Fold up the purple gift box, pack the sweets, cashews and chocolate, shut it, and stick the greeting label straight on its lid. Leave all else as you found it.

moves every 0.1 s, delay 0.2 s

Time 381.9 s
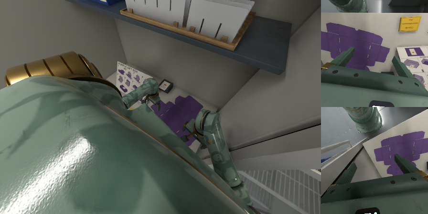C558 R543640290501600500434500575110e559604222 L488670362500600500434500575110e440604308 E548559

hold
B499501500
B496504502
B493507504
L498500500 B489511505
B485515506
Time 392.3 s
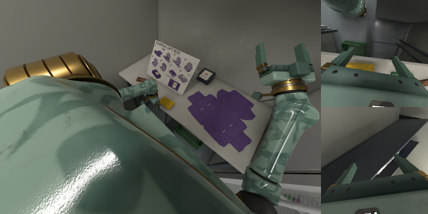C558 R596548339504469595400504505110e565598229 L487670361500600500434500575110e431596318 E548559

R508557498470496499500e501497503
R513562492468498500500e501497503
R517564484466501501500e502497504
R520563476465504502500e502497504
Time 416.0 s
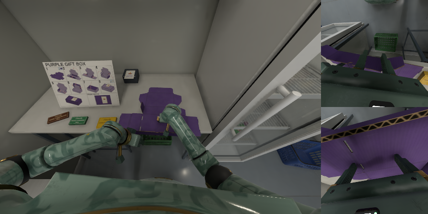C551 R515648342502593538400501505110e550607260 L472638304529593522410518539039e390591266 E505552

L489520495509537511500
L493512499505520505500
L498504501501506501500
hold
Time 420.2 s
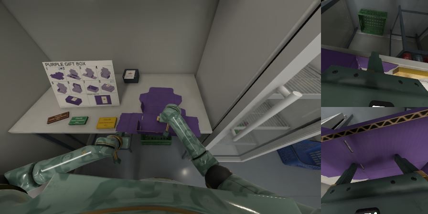C551 R515648342503593538400501505109e550607260 L453651317511582556401506510000e385590252 E505552

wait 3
L501501501
hold
L501501501
hold
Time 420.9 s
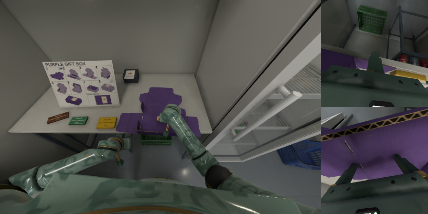C551 R515648342503593538400501505109e550607260 L453652317509582557400506507000e387592250 E505552

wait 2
R501513498
R500511497 L501501501
R500511493498497500500 L502504497500498500500
R500511488498495500500 L503506492500496500500
R500512488498495500500 L502504493
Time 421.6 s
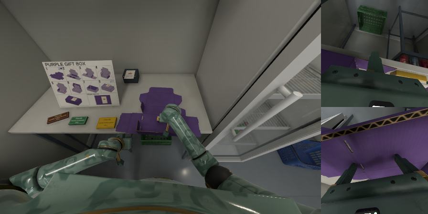C551 R515648341503593537400501505109e550607259 L453652316509582557400506507000e387593249 E505552

R500514493
hold
hold
hold
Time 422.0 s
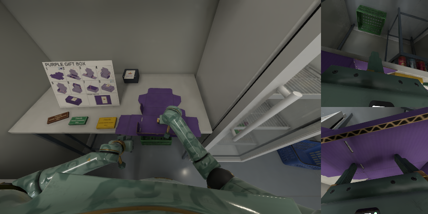C551 R514648340501592539400501501109e551608258 L454654314507582557400506504000e389594247 E505552

L500508512502501501500
L498513521503501501500
L495500518502501497500
L492482509500501491500
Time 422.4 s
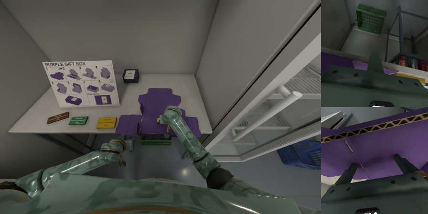C551 R514648340501592538400501501109e551608258 L454657318507580559400505505000e390595249 E505552

L496472503498500488500
L503468503498500488500
L511468504498500491500
L518471505497500495500
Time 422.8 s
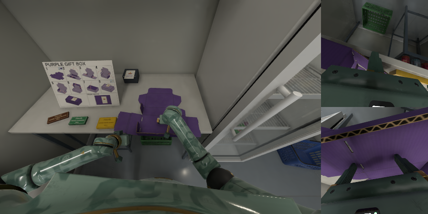C551 R514648340501592539400501502109e551608258 L453647320519580557402520505000e383588251 E505552

L523476505
L525482505
L522489503
L515494502
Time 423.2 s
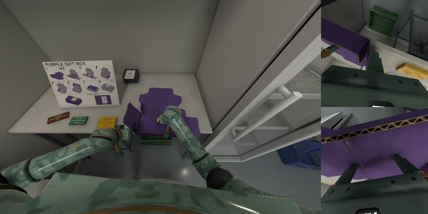C551 R514648340502592539400501503109e551608258 L461637321523580555403524505000e386591254 E505552

L508497501
L501500501
L486507500
L470513496e473475490
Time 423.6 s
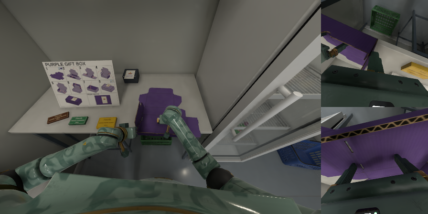C551 R514648340502592538400501502109e551608258 L465636321522580555403524505000e390594256 E505552

L466508485502500501500
L470496476501500503515
R501512496 L482482480492501506500
R500511496 L493473489482502508521
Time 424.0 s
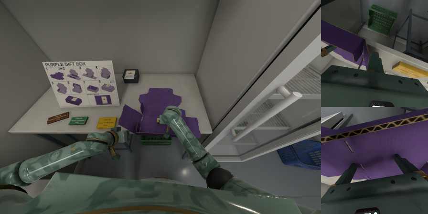C551 R514648340501592538400501502109e551608258 L453639317522580556403523505000e381586252 E505552

R491510496 L498468493477504508500
R480510496 L499468493477504508500
R470510496e491495509 L498479496485503505500
R468510497e495494514 L498492500493502502500
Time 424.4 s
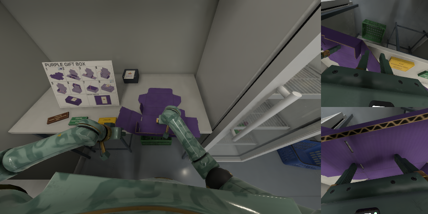C551 R511648339501593538400501501109e548607258 L449626311513594531401512504030e377578261 E505552

R470510498e495493515
R473510498e494492514
Re498494509
R495510498
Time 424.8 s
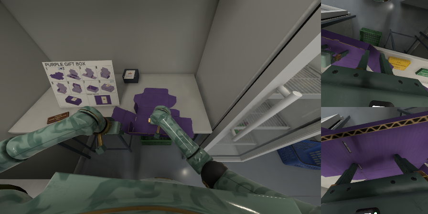C551 R501648339501593538400501501109e546605263 L449623311512596525401511505030e378578265 E505552

hold
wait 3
L499500500
hold
hold
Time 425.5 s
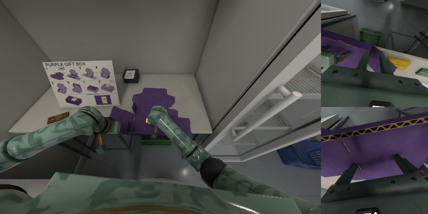C551 R499648339501593537400501501110e546604265 L449624311512596525401511505030e378578265 E505552

hold
R499511498
R499511497
R499511491 L499501498
R499512486 L499500494
R499513487 L500500494
R500514492
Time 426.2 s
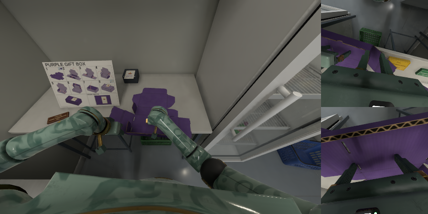C551 R499648338501592538400501501110e546604264 L449624310512596525401511505030e378577264 E505552

hold
hold
R508496498496500503489 L513500511499513503507
R517480500496500506460 L526500521497525505515
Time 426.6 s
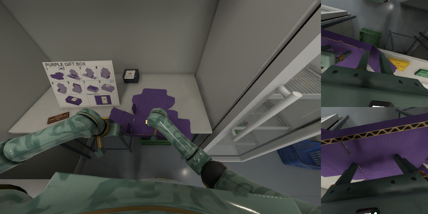C551 R498648337501592539400501501110e546605262 L449624309512596525401511505030e378577263 E505552

R531471509497502513460 L532499525496530506500
R541477512497503518460 L532500524496530507508
R544486516497504521460e536503499 L530501523496530507500
R543495519498504521478 L528504522496529506500
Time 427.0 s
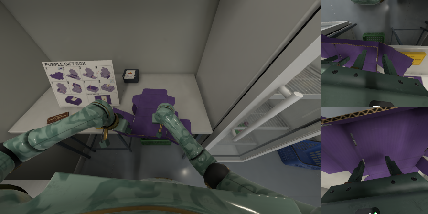C551 R505641337492593535400491502061e550606260 L457624315512598518406505533045e387582273 E505552

R540504525505501521500 L521513517497522504500
R536511530512498520490 L514524511498513502500
R533518534516498520500 L507535504500506501500
R529522534516499518500 L502541501501502500503
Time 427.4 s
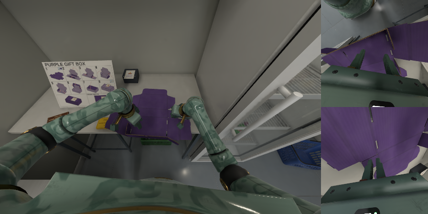C551 R525639347462584538410457504000e569607258 L469628325508599507428501569053e403587286 E505552

R519515522511500511500 L499541499
R507506508 L499537499
L499528499
R499500498 L499519499e505509491
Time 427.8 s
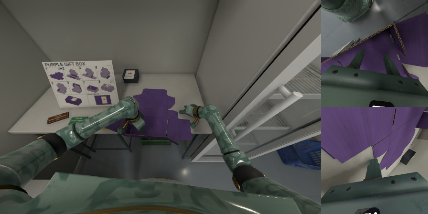C551 R535646359445567551421440494000e574606259 L471644326508599507431501572056e406593281 E505552

L500513499500499500500
R500502501500500500500
hold
hold
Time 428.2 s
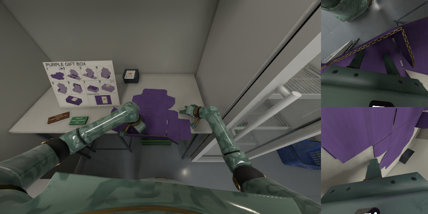C551 R535646359446566551420440493000e574606259 L471648327508599508431500572056e408595281 E505552

hold
hold
R500501502
R500501503
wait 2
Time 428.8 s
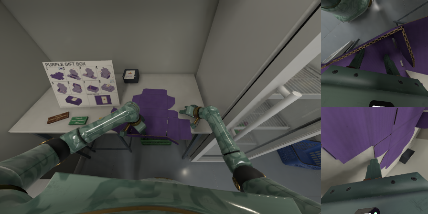C551 R535646359445566551420440493000e574606259 L471648327507599507431500572056e408595281 E505552

hold
L500513499506499500500
L500512500512499500500
L500512500514499499500
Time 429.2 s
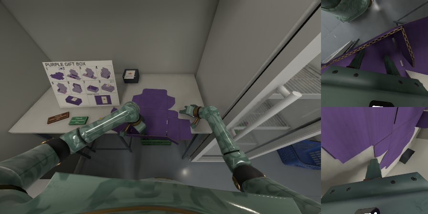C551 R535646359445566551420440493000e574606260 L471648327507599508431499572056e408595281 E505552

L500512500514499499500
L500512501514499499500
R499501502 L500512501513499499500
R493503502 L500512501508499499500
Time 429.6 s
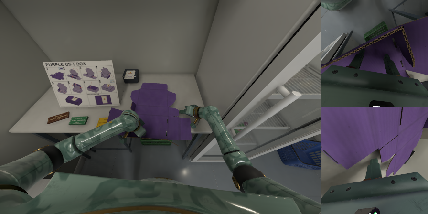C551 R535646359445566551420440493000e574606260 L471648327508594532431482570056e404597273 E505552

R488504502 L500512502501499499500
R491504500496500499500 L500513502494499499500
R495502498493500498500 L500513502489499499500
R496496498491500497500 L500513501487499500500
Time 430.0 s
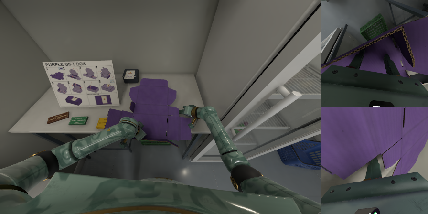C551 R532647359446567551420440494000e573607260 L471648326508592539430477568056e403598271 E505552

R493491499491500496500 L500513501487499500500
R489488499491500494500 L500513500488499499500
R483487499491500491500 L500513500489500499500
R480487499492501488500 L500513500490500499500
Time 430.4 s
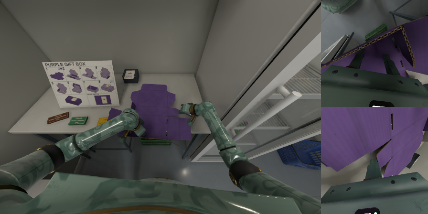C551 R529644358450577541417445502000e571604264 L470648326507598519430491571056e405596277 E505552

R479487500493501487500 L500513499492499500500
R475488501495500485500 L500513499495499500500
R470489502497499484500
R466495503499500486500
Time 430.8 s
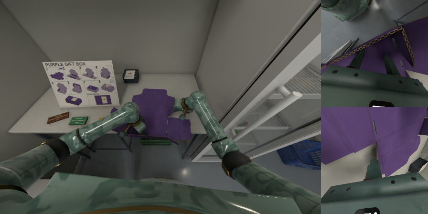C551 R521638357467588533408462508000e564601272 L471648327507599507431500572056e408595280 E505552

R465503504500500490500
R468514503500500494500
R473522503499500497500
R481525503
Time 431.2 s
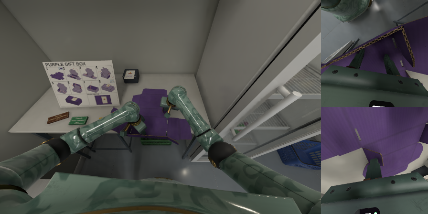C551 R507639358482593532403478508000e552596278 L471648327507599507431500572056e408595281 E505552

R488522503
R495513502
hold
hold
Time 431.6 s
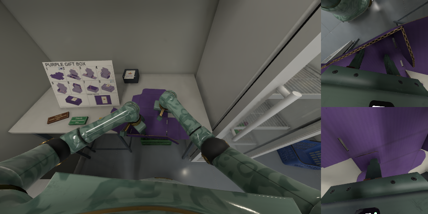C551 R501646360483593532403479508000e547594280 L471648327507599508430500572056e408595281 E505552

hold
R501504500
R510490499
R523475498500500501500
R536474498501500506500
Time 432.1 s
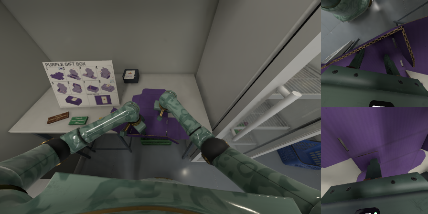C551 R503645359483593532403479508000e549595279 L471648327507599507430500572056e408595280 E505552

R543485497500500510500
R543496491500500512500
R539501483500500511500
R531498467500500504500
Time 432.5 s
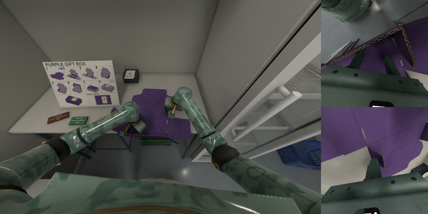C551 R518637356472590533406467508000e561601272 L471648327507599507430500572056e408595281 E505552

R524493453500500496500
R518494445499500493500
R514498443499500493500
R512502442499500494500
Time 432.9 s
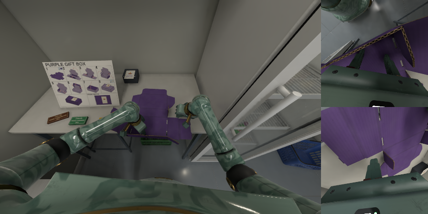C551 R529635341471590534406467508000e569607261 L471648327507599507430500572056e408595281 E505552

R509504441498500495500 L500511499
R504506441498499496500 L500504499
R499507442499499497500 L500496501500498499513
R491508446 L503493509504488498500
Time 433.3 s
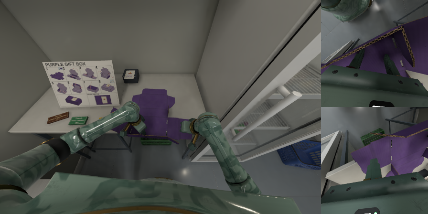C551 R533636316478592533404474508000e575612240 L471648327507599507430500572056e408595281 E505552

R482509451500498500519 L505493516508477496518
R478509466501488497500 L506496520509472495500
R478509482502476494528 L506498523510471495513
R480510494503470492500 L505500524510470496500
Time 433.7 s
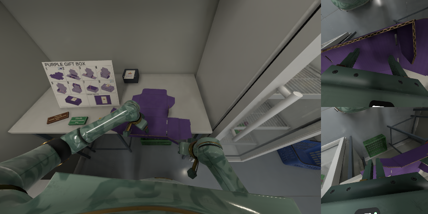C551 R527639294479592532403476505019e578612220 L472646331508598516416498554083e409595280 E505552

R480509498504468492520 L505501522509472496504
R480509498504468492500 L504504515507480497500
R480508498504469491519 L502508509504488498500
R480508499504469491500 L501512504502495499500
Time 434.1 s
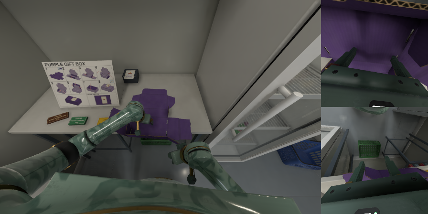C551 R517644291477594527411491456057e580611228 L475647341504595532401500513100e415600278 E505552

R482508499503471493500 L500514501
R489506500502482496500 L500515500
hold
hold
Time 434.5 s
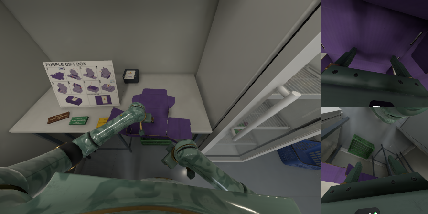C551 R511647291478595523434502425076e580611238 L475648343503594535400500508100e417600279 E505552

hold
R508499514499500500500
R516498527
R515496534500499500500 L500515500
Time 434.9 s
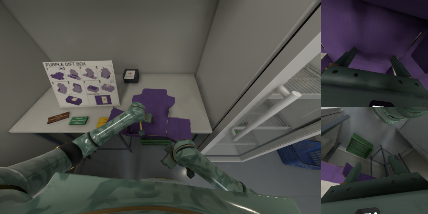C551 R512647293478595522434502425076e580611239 L475648343503594535400500508100e417600279 E505552

R509494535
R499491535499500500500
R490491533
R480492528498500500500
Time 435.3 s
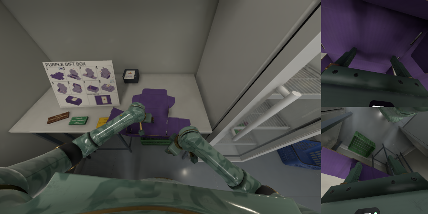C551 R516645305477595522435502424076e582609246 L475648343503594535400500508100e417600279 E505552

R474494523497499500479
R469499516494498498500
R469504509492498496465
R476505502492498496500
